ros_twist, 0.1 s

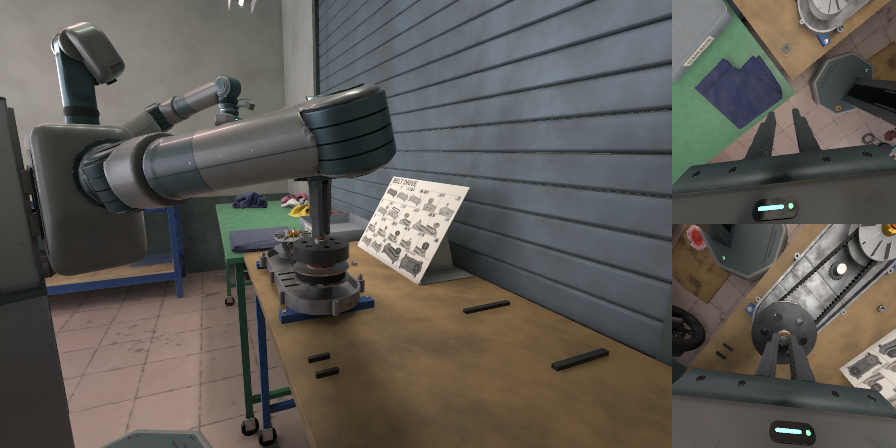R 433 -349 1005, 0 0 -100, 97 23 0, 18. L 519 229 1141, 0 0 -100, -80 -60 0, 31. Base. Camera -72 -932 1188, 67 71 -21, 72 -69 -1

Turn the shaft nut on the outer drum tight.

right_twist: {linear: {x: 0.000, y: 0.000, z: 0.000}, angular: {x: -0.01, y: 0.00, z: 0.05}}
right_gripper: {position: 0.000}
left_twist: {linear: {x: 0.000, y: 0.000, z: 0.000}, angular: {x: 0.00, y: 0.00, z: 0.00}}
left_gripper: {position: 0.031}
cmd_vel: {linear: {x: 0.000, y: 0.000}, angular: {z: 0.00}}
